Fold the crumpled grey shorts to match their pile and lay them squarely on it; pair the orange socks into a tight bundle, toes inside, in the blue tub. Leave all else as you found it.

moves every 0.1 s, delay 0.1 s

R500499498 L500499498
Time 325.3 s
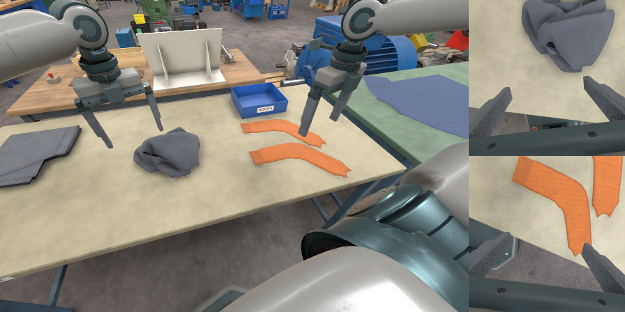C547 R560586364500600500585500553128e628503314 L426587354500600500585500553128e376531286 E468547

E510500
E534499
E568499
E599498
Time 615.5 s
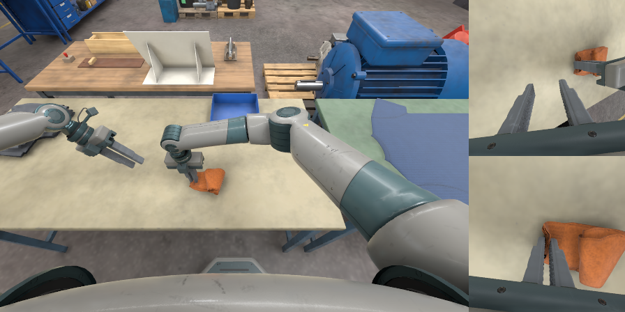C554 R455674346505600500600495496004e534587336 L406645348553585500585447499044e337562275 E500554

hold
hold
R503504499
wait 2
R503500499500500502500
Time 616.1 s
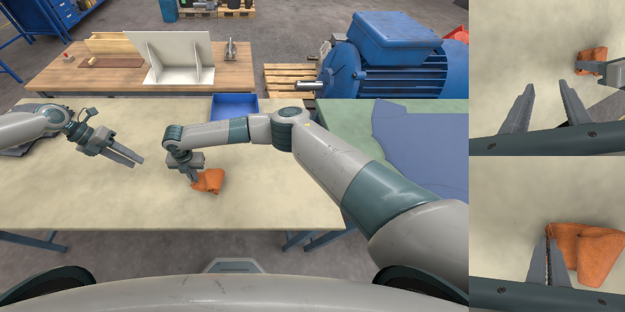C554 R455674346505600500600495496004e534587336 L406645348553585500585447499044e337562275 E500554

R504496499500500504500
R504492499500500505500
R504489499500500506500
R505486498501500506500
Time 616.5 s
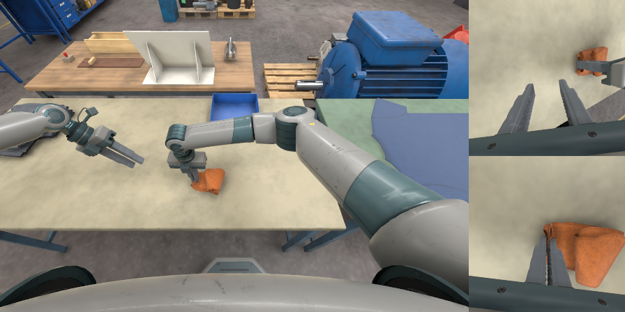C554 R456673345501600500600499496004e539587337 L406645348553585500585447499044e337562274 E500554

R505485498501500507500
R506485498500500509500
R508486499500499511500
R510486499500499512500
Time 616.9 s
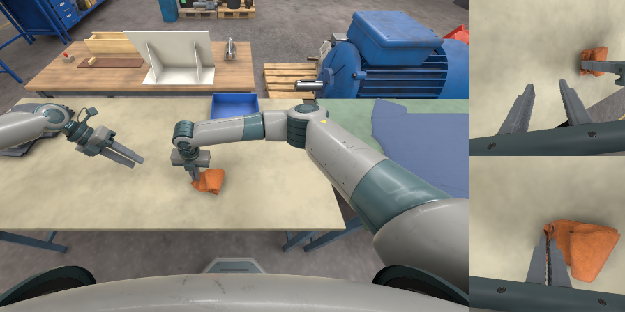C554 R458668345492600501600508496004e547586338 L406645348553585500585447499044e337562274 E500554

R512485499500499513500
R515485498500499514500
R516485498500499513500e544502498
R513489498500499510500e532500498
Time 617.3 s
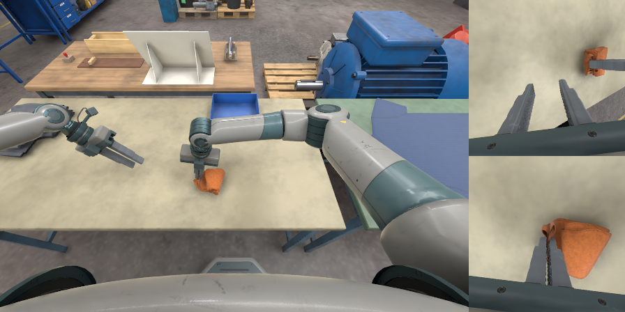C554 R462664345477597501597523497004e561588338 L406645348553585500585447499044e336562274 E500554

hold
R503496499
hold
hold
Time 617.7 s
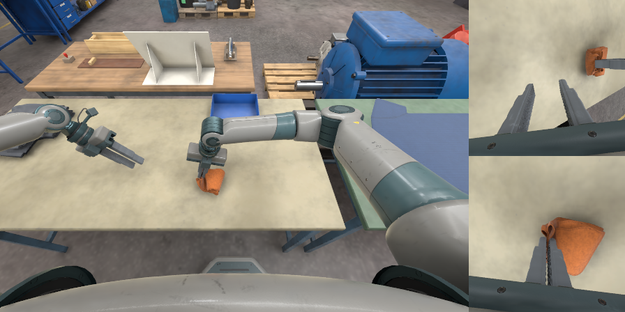C554 R463663345473596501596527498004e566588338 L406646348553585500585447499044e336562274 E500554

hold
R507497499500500505500
R513495499500499511500
R517494499500499515500
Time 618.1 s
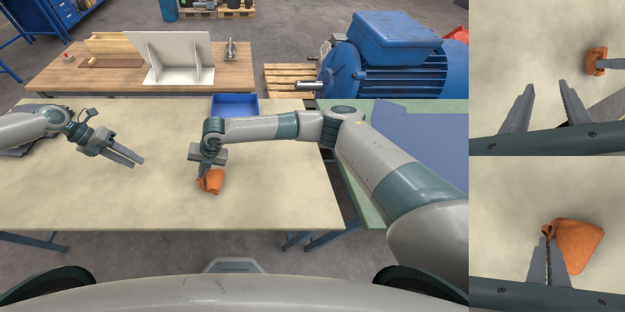C554 R465662345469595501595531498004e570588337 L406646348553585500585447499044e337562274 E500554

R519494498500499517500
R518496498500499517500
R516496498500499517500
R515497498500499516500
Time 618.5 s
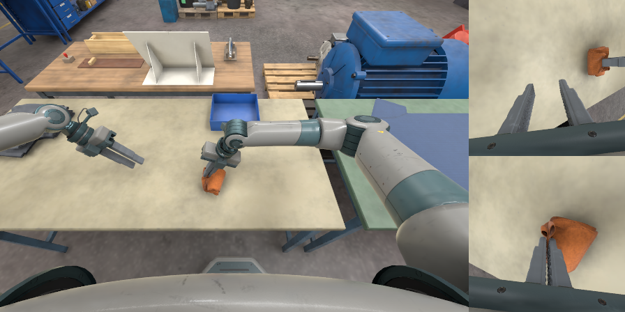C554 R470661345452588500588548499004e586593332 L406646348553585500585447499044e336562274 E500554

R515498498500500514500
R514499499500500514500
R514501498500500513500
R513502499500500513500
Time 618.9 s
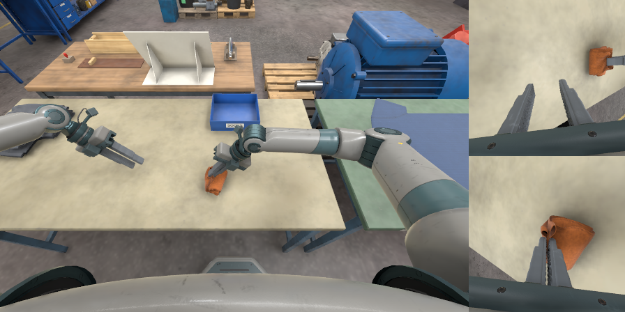C554 R474661344439579500579561499004e598597325 L406646348553585500585447499044e336562274 E500554

R512504498500500513500
R511505499500500513500e523510482
R510506499501500512500e520509483
R507504499501500509500
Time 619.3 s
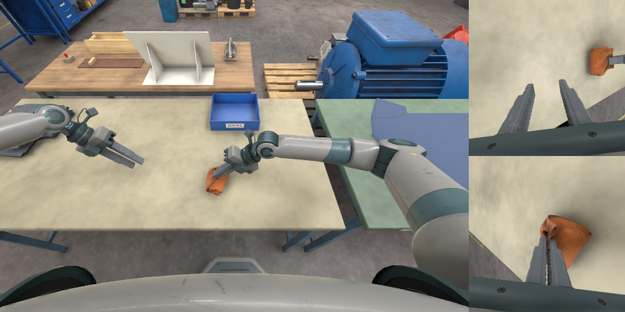C554 R478662344428569500569572500004e605601319 L406645348553585500585447499044e336562274 E500554

R504502499
hold
hold
R501499499
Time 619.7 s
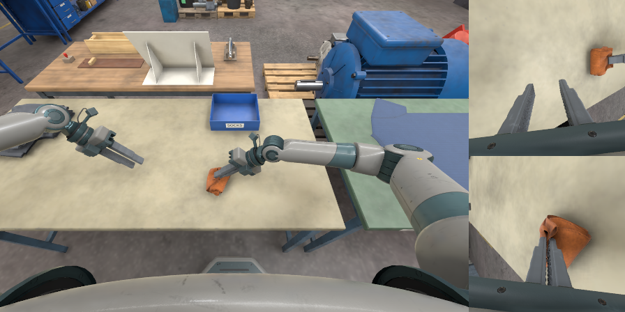C554 R478663344426567500567574500004e607602317 L405646348553585500585447499044e336562274 E500554

hold
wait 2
R502501498500500502500
R503503498500500504500
R504505498500500506500
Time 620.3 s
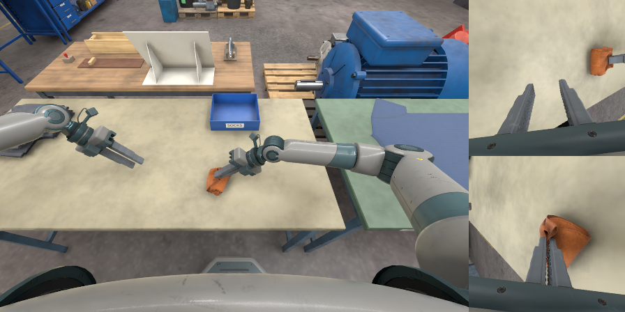C554 R479664344424565500565576500004e608602316 L406646348553585500585447499044e336562274 E500554

R504506498500500507500
R504506498500501507500
R504506498500501506500
R504504498
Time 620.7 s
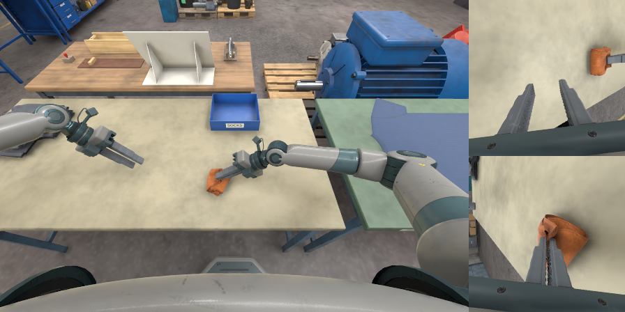C554 R480666344420561500561580500004e610605313 L406645348553585500585447499044e336562274 E500554

hold
hold
hold
hold
R499499499500500501510
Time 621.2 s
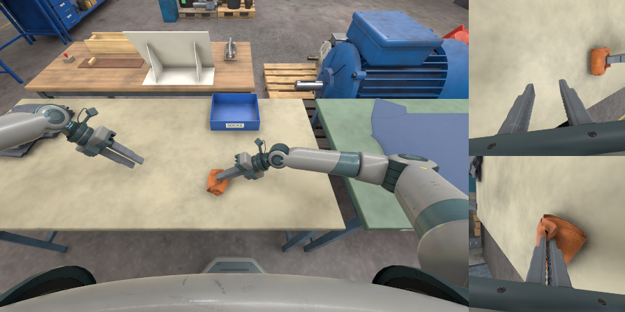C554 R480666344419559501559581499004e611606312 L405646348553585500585447499044e336562274 E500554

R498498499500500501512
R498497499
R499496499
R503494499
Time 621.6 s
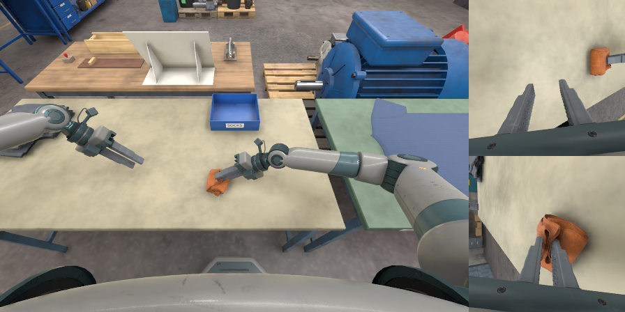C554 R479666344419559501559581499016e611606312 L405646348553585500585447499044e336562274 E500554

R507492499
R513491499
R517489499500500500503
R517488499
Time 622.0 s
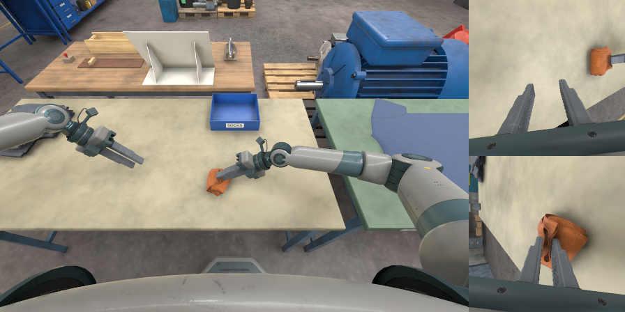C554 R483663344419559501559581499019e614604311 L406646348553585500585447499044e336562274 E500554

R514487499500499499513
R510488498500499494500
R507488499500499489514
R504489499500500484500e490475524
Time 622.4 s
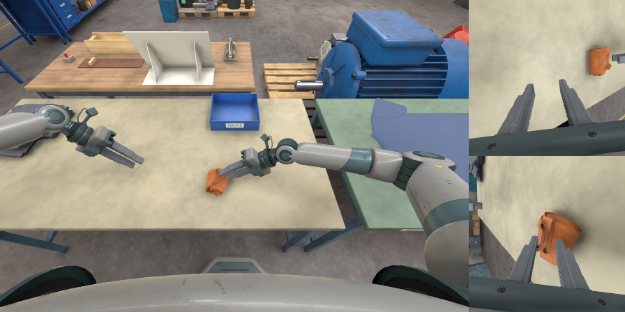C554 R486660344422563500563578500046e616600312 L405645348553585500585447499044e336562274 E500554

R503488500500500482514
R502487500500500481500
R502487501501500482500
R501490500501500487500
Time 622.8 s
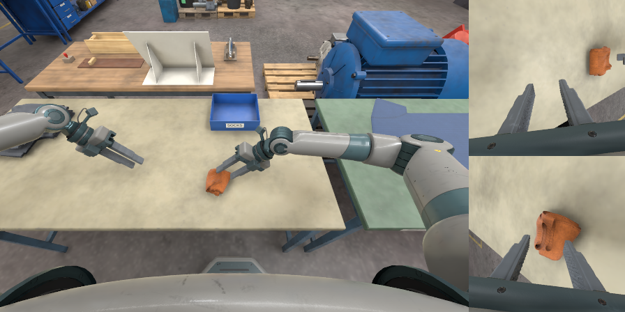C554 R487656344436577500577564500060e611592320 L405646348553585500585447499044e336562274 E500554

hold
hold
R501498499500500499500
hold
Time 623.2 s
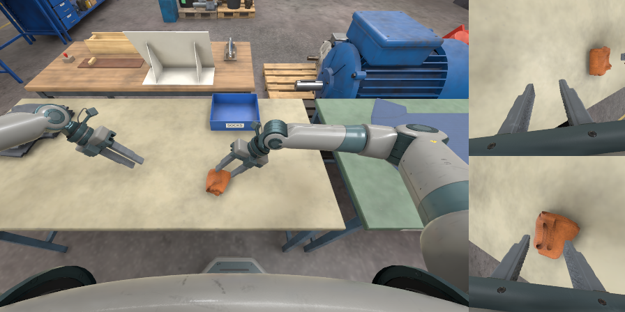C554 R487655344441581501581559500060e609590323 L406645348553585500585447499044e336562274 E500554

hold
R496501500499502494517
R491502500499504487533
R487502501499505482500
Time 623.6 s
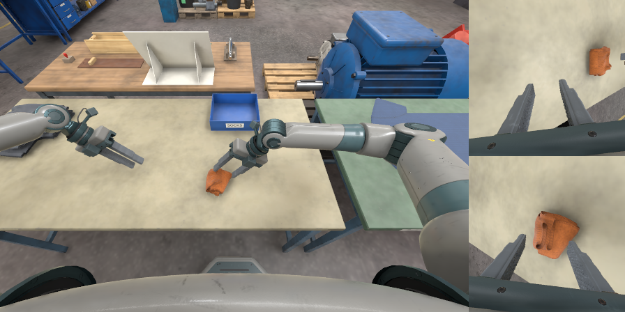C554 R485655344446584501584554498093e605589326 L405645348553585500585447499044e336562274 E500554

R487502501499506480516
R489502502499507480500
R492503501499507480517
R494503500499506480500e448483522
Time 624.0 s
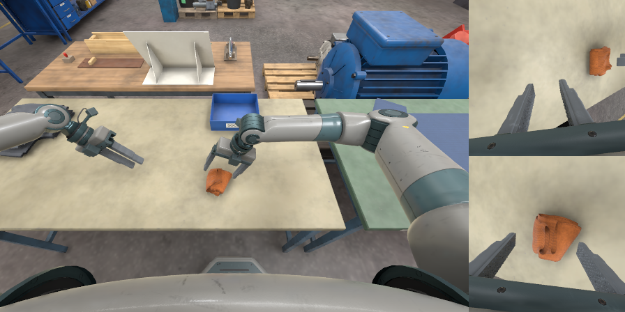C554 R482656345465594502593535491126e590585334 L406646348553585500585447499044e336562274 E500554

R496503500499506480500
R498506499499505481500
R499511499498505482500
R500517499498505483500
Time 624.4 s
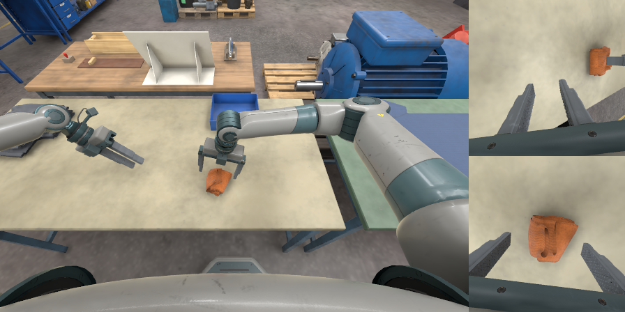C554 R481659345486599502598514485126e574581339 L406646348553585500585447499044e336562274 E500554

R501521499498505485500
R502522498499503490500
R502522498
R501521499
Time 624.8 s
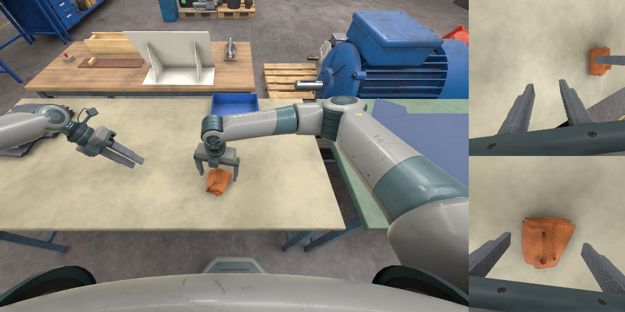C554 R481666345499600500598501481126e565583340 L406646348553585500585447499044e337562274 E500554

R501521499500500499500
R501522499
R501520499e495510497
R501515499e497506498
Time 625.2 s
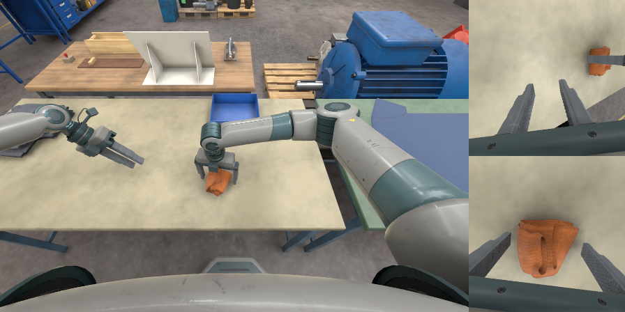C554 R481674345501600500598499480126e563587339 L406646348553585500585447499044e336562274 E500554

hold
hold
R501500499
hold
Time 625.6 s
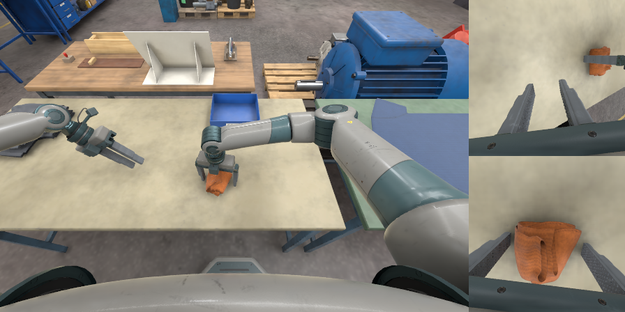C554 R481675345500600500598500481126e563587338 L406645348553585500585447499044e336562274 E500554

hold
R500499499500500500497
hold
R500499499500500500497
hold
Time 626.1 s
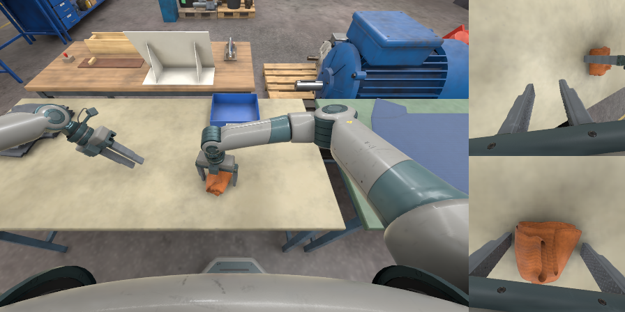C554 R481675345501600500598499480120e563587338 L406646348553585500585447499044e336562274 E500554

R501499500500500500497
hold
hold
R501499499
R501499499501500501497
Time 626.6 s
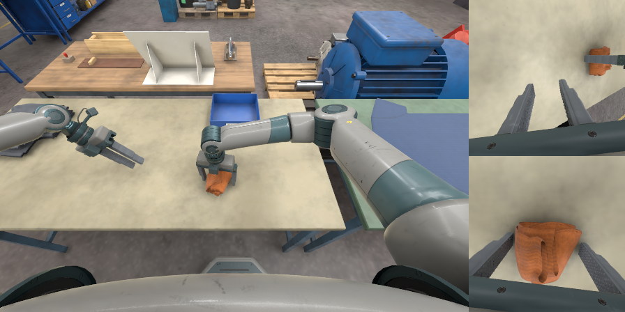C554 R481675345501600500598499481117e563587338 L406646348553585500585447499044e336562274 E500554

hold
R501499499500500500497
hold
R501499499500500500497
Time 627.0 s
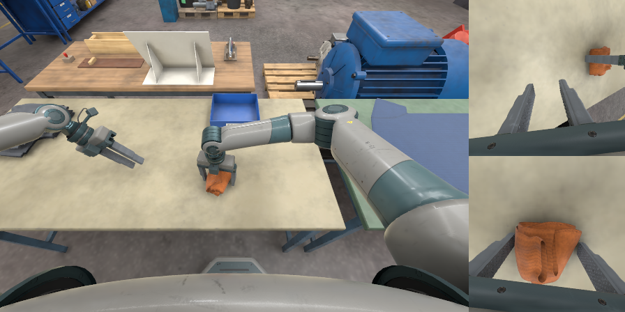C554 R481675345500600500598500480111e563587338 L406646348553585500585447499044e336562274 E500554

hold
R501499499500500500497
hold
R500499499500500500497
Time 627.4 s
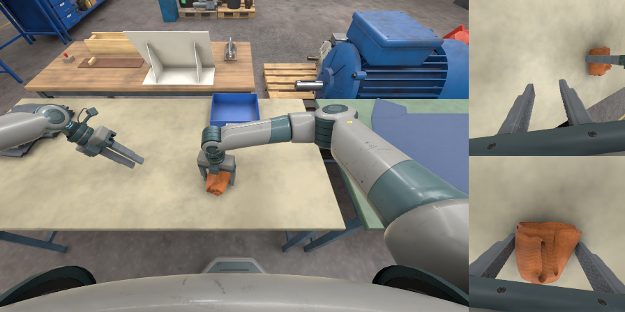C554 R481675345500600500598500480105e563587338 L406646348553585500585447499044e336562274 E500554

hold
R500499499500500500497
hold
R501499499500500500497
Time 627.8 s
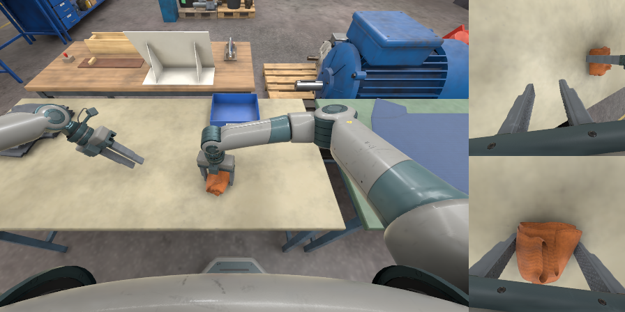C554 R480675345500600500598500480099e563587338 L406646348553585500585447499044e336562274 E500554

hold
R501499500500500500497
hold
R501499499500500500497
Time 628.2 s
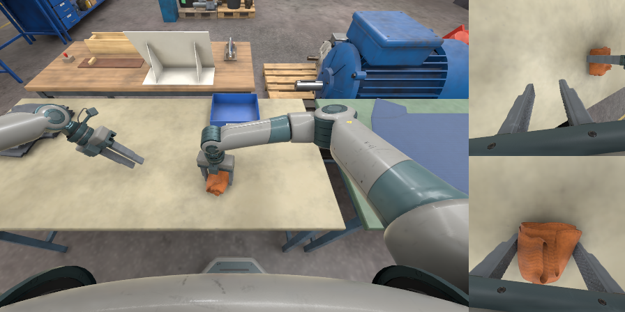C554 R480675345501600500598499480093e563587338 L406646348553585500585447499044e336562274 E500554

R501499499
R501499499501500501497
hold
R501499499500500500497
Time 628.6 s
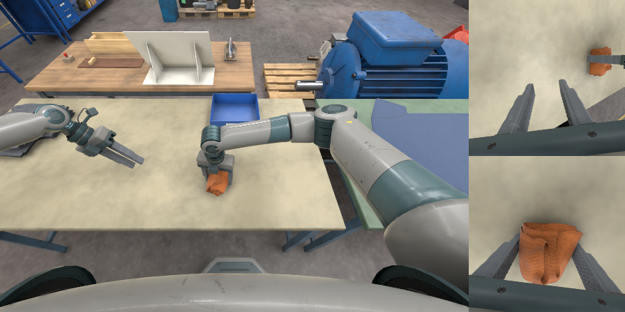C554 R480675345500600500598500480087e563587338 L406646348553585500585447499044e336562274 E500554

hold
R501499499500500500497
hold
R501499499500500500497
